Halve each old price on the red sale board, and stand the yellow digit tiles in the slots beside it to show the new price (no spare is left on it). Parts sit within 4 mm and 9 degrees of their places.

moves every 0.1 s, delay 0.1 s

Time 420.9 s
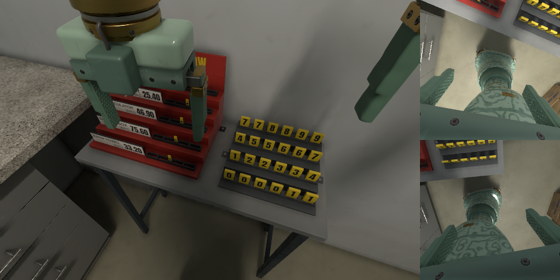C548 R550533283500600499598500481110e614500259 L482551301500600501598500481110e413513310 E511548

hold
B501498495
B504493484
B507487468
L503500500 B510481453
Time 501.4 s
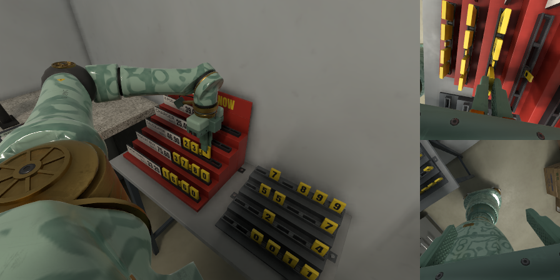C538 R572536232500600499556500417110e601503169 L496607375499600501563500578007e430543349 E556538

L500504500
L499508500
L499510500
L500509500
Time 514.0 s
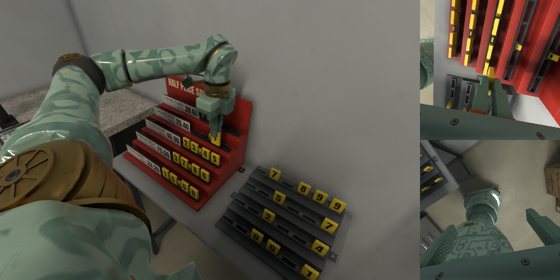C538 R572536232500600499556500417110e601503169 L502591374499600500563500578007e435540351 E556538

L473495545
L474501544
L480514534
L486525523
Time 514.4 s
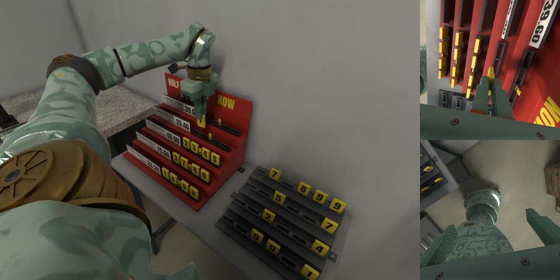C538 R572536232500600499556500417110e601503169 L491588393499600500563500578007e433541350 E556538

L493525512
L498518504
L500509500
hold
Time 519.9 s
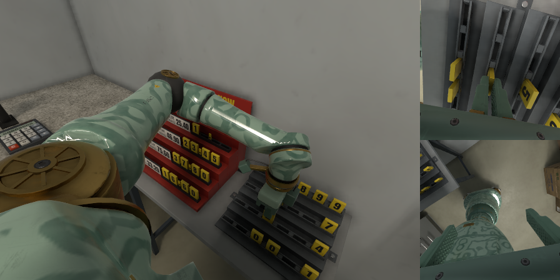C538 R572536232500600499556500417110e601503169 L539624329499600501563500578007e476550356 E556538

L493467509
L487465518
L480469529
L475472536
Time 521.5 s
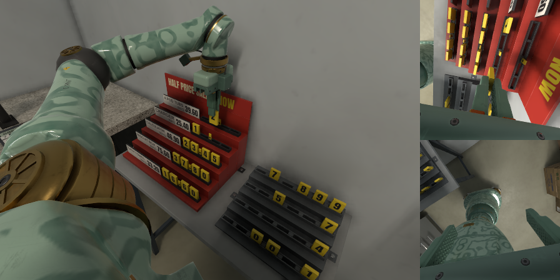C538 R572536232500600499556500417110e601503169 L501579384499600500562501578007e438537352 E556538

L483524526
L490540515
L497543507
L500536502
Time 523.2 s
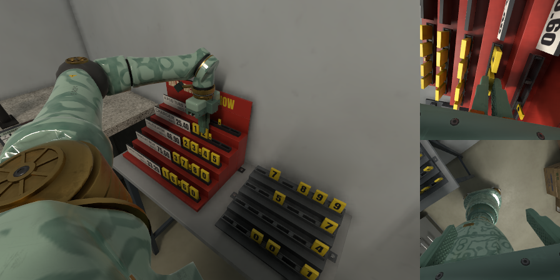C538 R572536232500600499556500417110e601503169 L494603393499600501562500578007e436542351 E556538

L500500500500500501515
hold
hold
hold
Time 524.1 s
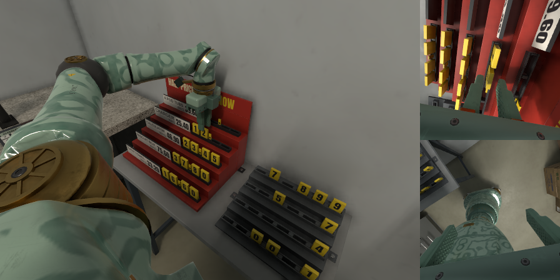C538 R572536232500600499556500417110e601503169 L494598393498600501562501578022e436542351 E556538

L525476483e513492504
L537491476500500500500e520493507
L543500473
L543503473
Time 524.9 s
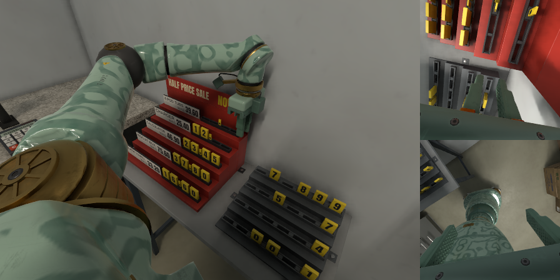C538 R572536232500600499556500417110e601503169 L526592374498600501562500578022e455537356 E556538

L541509473
L540514474
L534525477
L525535483
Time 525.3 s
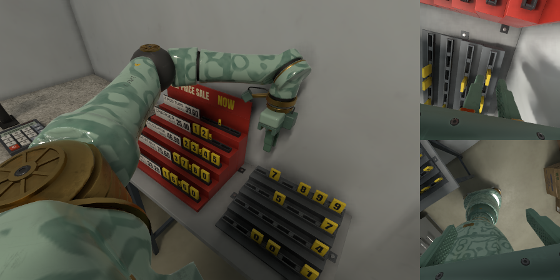C538 R572536232500600499556500417110e601503169 L544598363499600502562499578022e471538357 E556538

L513540491e515516499
L504539497
L501530500
L500519500
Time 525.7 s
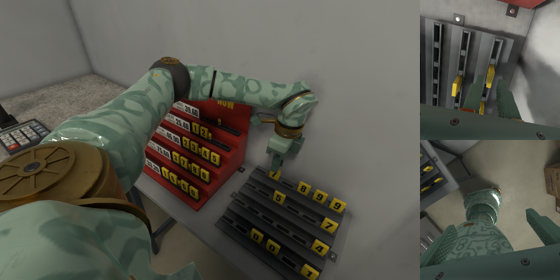C538 R572535232500600499556500417110e600503169 L549613359499600501562500578022e479544356 E556538

L499509500
hold
hold
hold
L500499500500500500478
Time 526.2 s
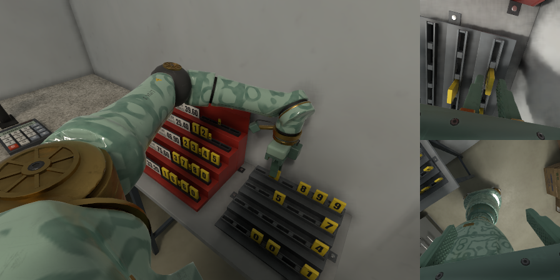C538 R572535232500600499556500417110e600503169 L549617359499600502563499578022e479546356 E556538

hold
hold
hold
L499498500
L499491500
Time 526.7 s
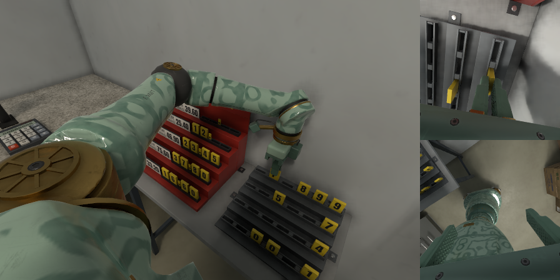C538 R572535232500600499556500417110e600503169 L549617359499600502563499578007e479546356 E556538

L498482500
L493471503
L486464508
L475463515
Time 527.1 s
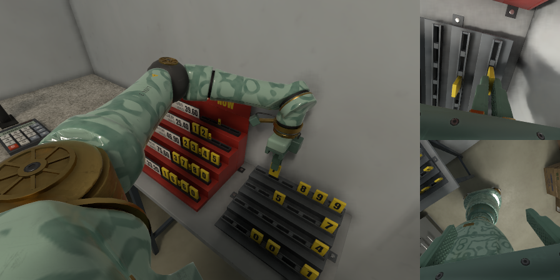C538 R572535232500600499556500417110e600503169 L548610360500600502563499578007e477543357 E556538

L465466520
L459470523
L457474525
L455478526
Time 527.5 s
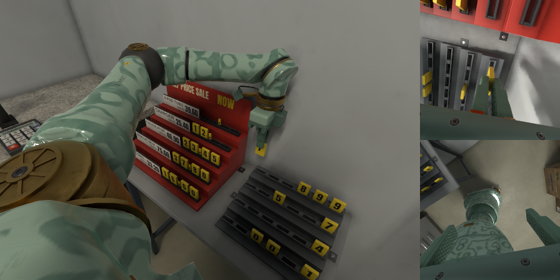C538 R572535232500600499556500417110e601503169 L534595368500600501562499578007e463537357 E556538

L454483527
L453491528
L454500528
L465514521
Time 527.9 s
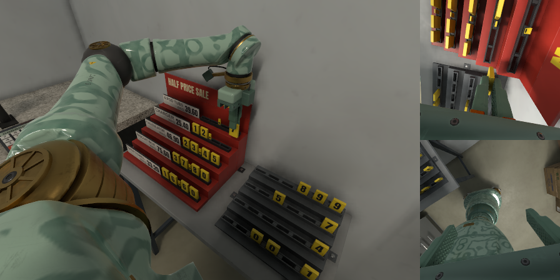C538 R572535232500600499556500417110e601503169 L515588379500600501562499578007e447536355 E556538

L478526513
L490526506
L497518502
L499509500
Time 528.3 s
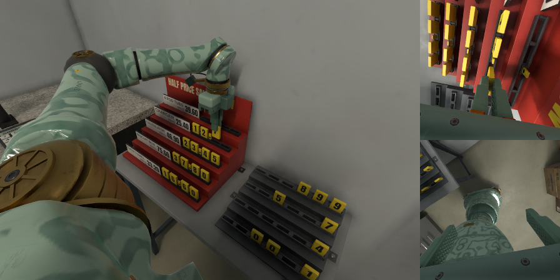C538 R572535232500600499556500417110e601503169 L504596385499600501562500578007e440540353 E556538

hold
L500500499
hold
L500500499
L500504499
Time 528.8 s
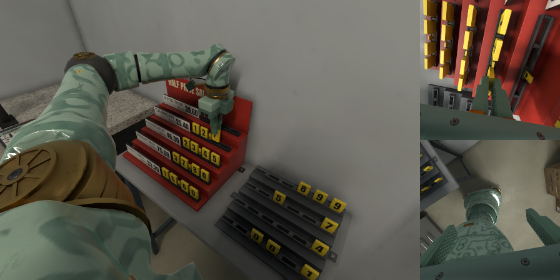C538 R572535232500600499556500417110e601503169 L504599385499600501562500578007e440540353 E556538

L500508500
L500510500
L500509500
hold
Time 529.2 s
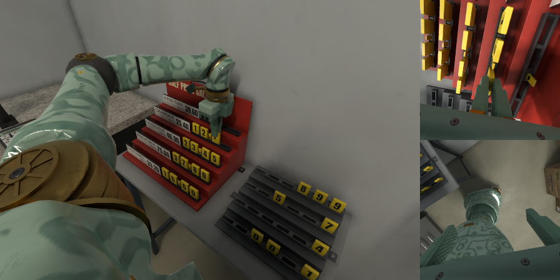C538 R572535232500600499556500417110e601503169 L504602385499600501562500578007e440541353 E556538

hold
hold
L500500500500500500515
hold
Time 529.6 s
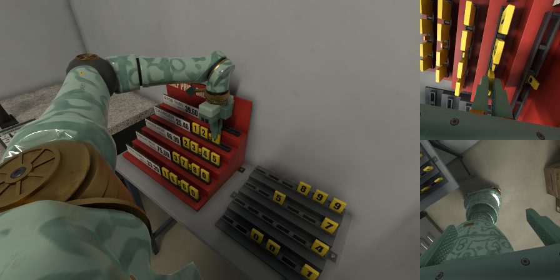C538 R572535232500600499556500417110e601503169 L504603385499600501562500578007e440541353 E556538

hold
hold
L499498499
L499491499
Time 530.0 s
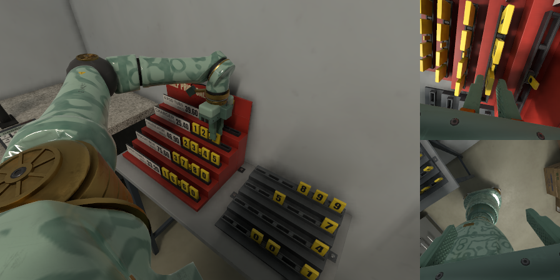C538 R572535232500600499556500417110e601503169 L504603385499600501562500578022e441541353 E556538

L500482499
L502472493
L505468485
L510480471
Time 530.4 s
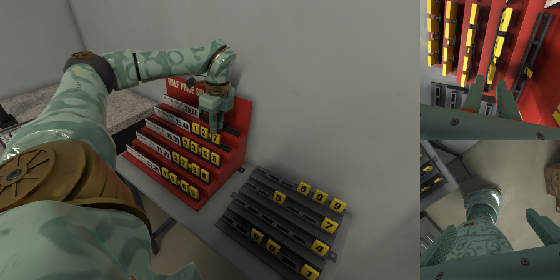C538 R572535232500600499556500417110e601503169 L505594383499600501562500578022e440540353 E556538

L515497458e501496501
L517508453e504497501
L517511453
L517513452
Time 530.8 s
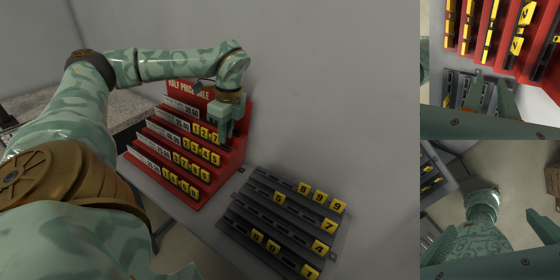C538 R572536232500600499556500417110e601503169 L511594367499600502562499578022e441539353 E556538

L517513452
L517513453
L517512452
L517512452
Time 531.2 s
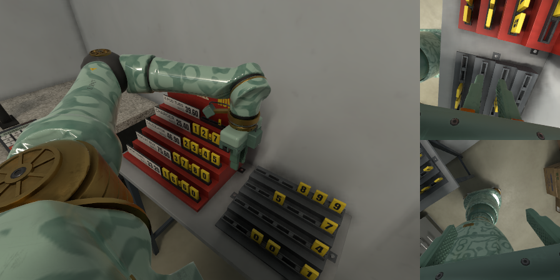C538 R572536232500600499556500417110e601503169 L519599346499600502562499578022e447539355 E556538

L517513453e533500505
L516517454
L515522456
L512531465499500500500
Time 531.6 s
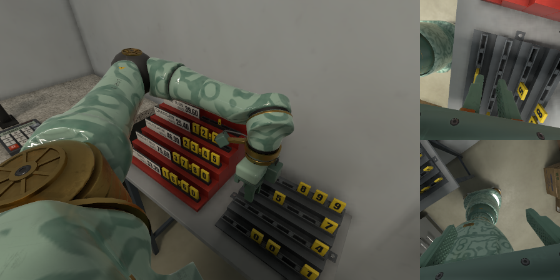C538 R572536232500600499556500417110e601503169 L526605327500600502562499578022e461540357 E556538

L509539474
L506542485
L503540493
L501530498
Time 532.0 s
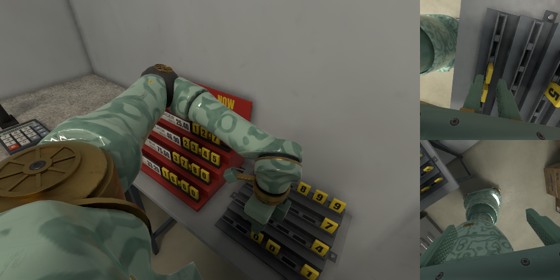C538 R572536232500600499556500417110e600503169 L530622317499600501563499578022e473547357 E556538

L500519500
L499510500
hold
hold
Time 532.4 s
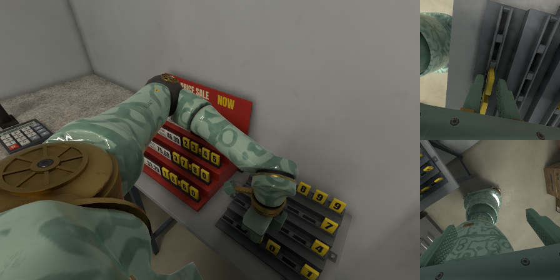C538 R572536232500600499556500417110e601503169 L530629317499600501563499578022e475552356 E556538

L500499500
L500499500500500500478
hold
hold
hold
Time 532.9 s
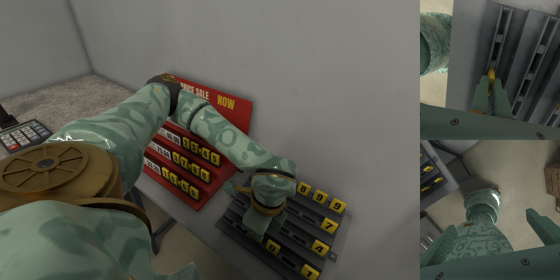C538 R572536232500600499556500417110e601503169 L530629317500600501563499578007e475552356 E556538

L500498500
L500491500
L499482501
L497472507
L495465515
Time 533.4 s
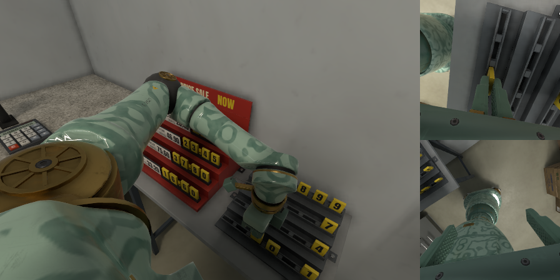C538 R572536232500600499556500417110e601503169 L530625317500600501563499578007e474551357 E556538

L492466527
L490471537
L488474542
L487474543
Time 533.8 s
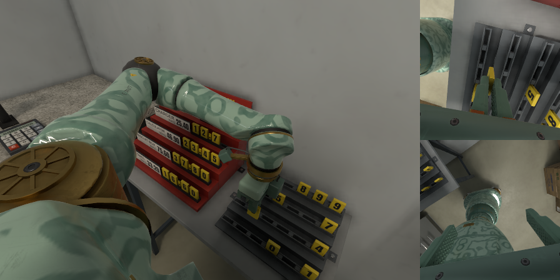C538 R572536232500600499556500417110e601503169 L527612328500600501563499578007e463543357 E556538

L488475543
L488475543
L488475543
L488475543
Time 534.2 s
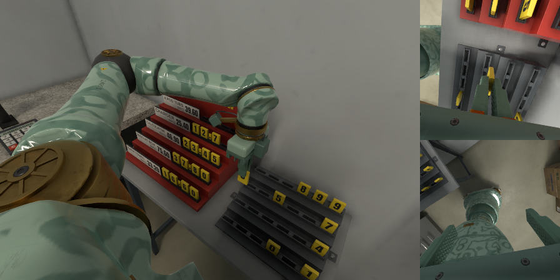C538 R572536232500600499556500417110e601503169 L521601347500600500562500578007e451540356 E556538

L488475542
L488476543
L487482545
L488492543
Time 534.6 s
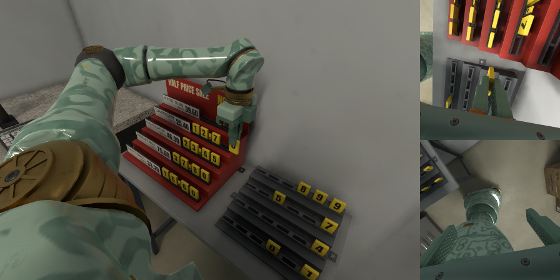C538 R572536232500600499556500417110e601503169 L516590365499600500562500578007e445537354 E556538

L491511532
L495527519e501503501
L498528508
L500520502
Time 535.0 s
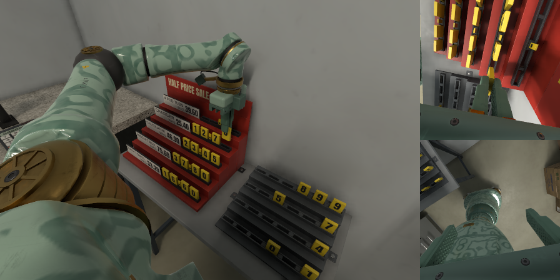C538 R572536232500600499556500417110e601503169 L512594379498600500562501578007e445538354 E556538

L500510499
L500503499
hold
hold
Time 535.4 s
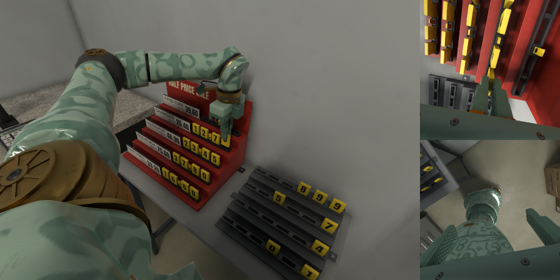C538 R572536232500600499556500417110e601503169 L512599380499600501562500578007e445539354 E556538

L500504500
L500509500500500499500
L499510499
L499509499
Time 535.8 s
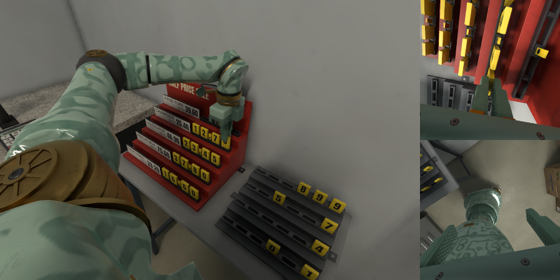C538 R572536232500600499556500417110e601503169 L512602380499600501562500578007e445540354 E556538

L500505500
hold
hold
hold
L499500500500500500515
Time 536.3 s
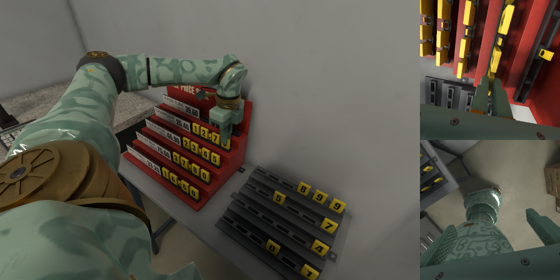C538 R572536232500600499556500417110e601503169 L512603380499600501562500578007e445540355 E556538

hold
hold
hold
L500495499
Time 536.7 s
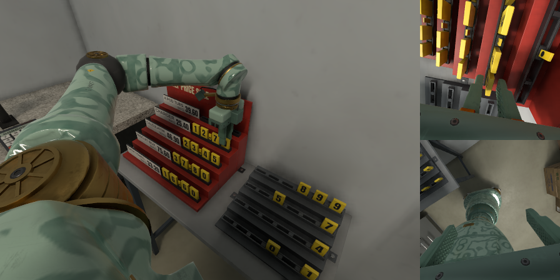C538 R572536232500600499556500417110e601503169 L511604380499600501562500578022e445540354 E556538

L500487499
L502476496
L504467491
L510472480
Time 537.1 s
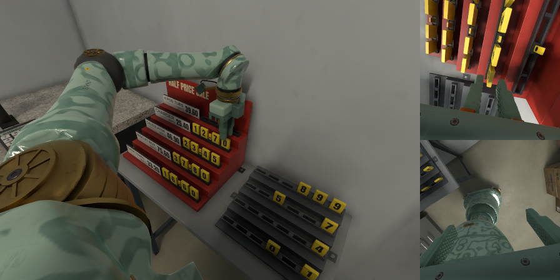C538 R572536232500600499556500417110e601503169 L512596379500600501562500578022e445539354 E556538

L517487466
L522500458
L523507456500500501500
L522510456
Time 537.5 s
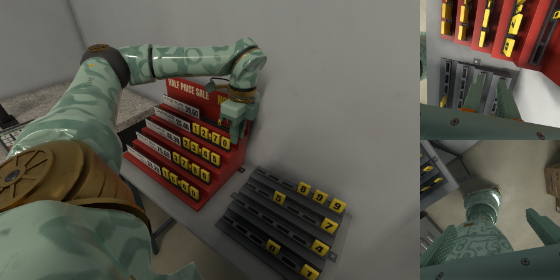C538 R572536232500600499556500417110e601503169 L520592364499600502562499578022e448537355 E556538

L522510456e522498504
L523510455e528496503
L523509456e529500503
L523509456e532502502
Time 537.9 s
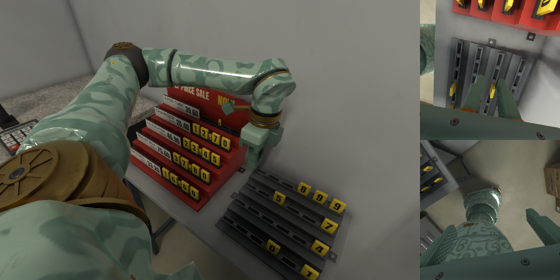C538 R572536232500600499556500417110e601504169 L530597346499600502562499578022e459537357 E556538

L523510456
L523508456
L522509456
L522509456
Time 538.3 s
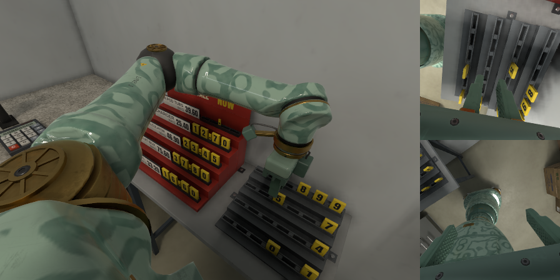C538 R572536232500600499556500417110e601503169 L541600327499600502562499578022e474538357 E556538

L522510456
L522512457
L522515458
L519523463
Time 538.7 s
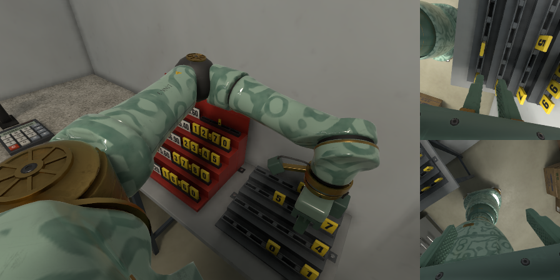C538 R572536232500600499556500417110e601503169 L550605308499600502562499578022e493541353 E556538

L514533471
L509539482
L505541492
L501536498
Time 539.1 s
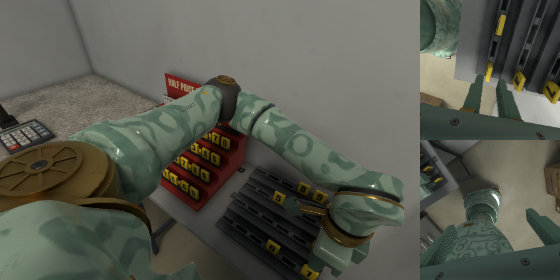C538 R572536232500600499556500417110e601503169 L556620297499600502562499578022e506549346 E556538

L500524500
L499514500
hold
hold
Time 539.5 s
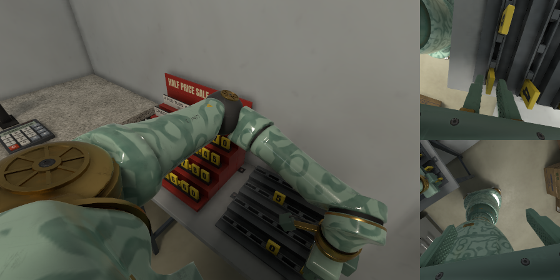C538 R572536232500600499556500417110e601503169 L556630297499600502563499578022e507556345 E556538

hold
L500499500500500500478
hold
hold
L500500500
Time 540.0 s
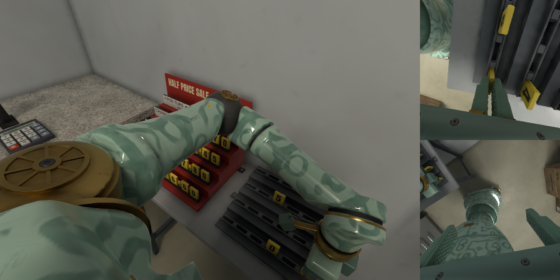C538 R572536232500600499556500417110e601503169 L556629297500600501563499578007e507557345 E556538

L500498500
L500491500
L499482501
L495473507
L490467515
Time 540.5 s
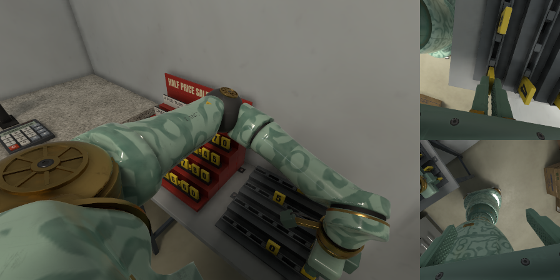C538 R572536232500600499556500417110e601503169 L556626297500600501563499578007e507554345 E556538

L484469527
L480475537
L477479542
L476480543501500500500
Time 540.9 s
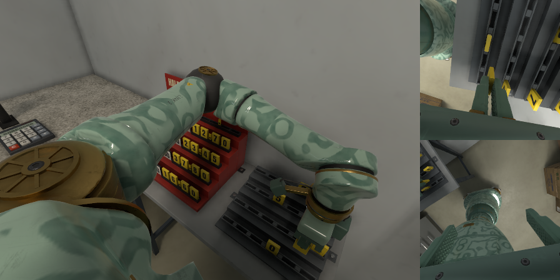C538 R572536232500600499556500417110e601503169 L550613308500600501562499578007e495546352 E556538

L476480542
L476481542501500500500
L476482543502500499500
L476482543
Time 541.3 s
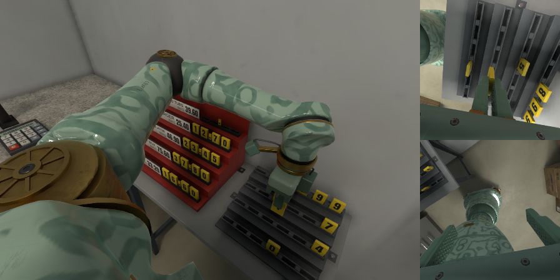C538 R572536232500600499556500417110e601503169 L540604326501600502562498578007e476540357 E556538

L476483543502500499500
L476483544
L476483543502500499500
L476483543503500499500
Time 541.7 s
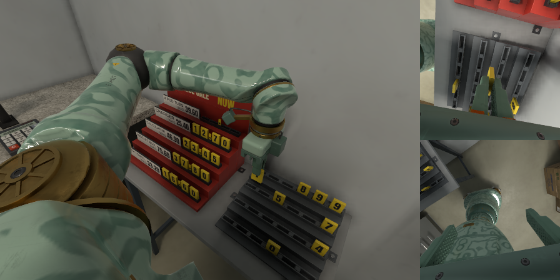C538 R572536232500600499556500417110e601503169 L529597345503600504562495578007e458537357 E556538

L476484544
L476485544502500500500
L476486544
L475485545502500499500
